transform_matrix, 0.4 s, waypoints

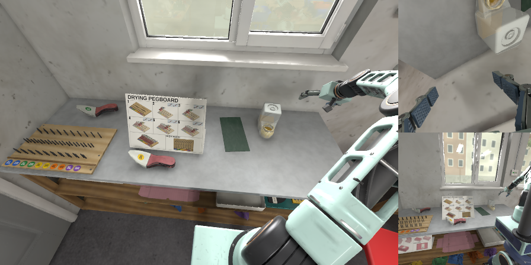R 724 -375 240, 64 -3 -77, 21 97 14, 123. Base. Head 6 49. Camera -3 142 761, 66 7 -75, 10 -99 0
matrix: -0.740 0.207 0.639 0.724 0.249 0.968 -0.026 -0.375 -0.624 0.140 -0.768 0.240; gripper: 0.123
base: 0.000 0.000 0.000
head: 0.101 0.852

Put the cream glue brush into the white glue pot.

matrix: -0.677 0.420 0.605 0.776 0.626 0.761 0.172 -0.233 -0.388 0.495 -0.778 0.244; gripper: 0.070
head: 0.098 0.850
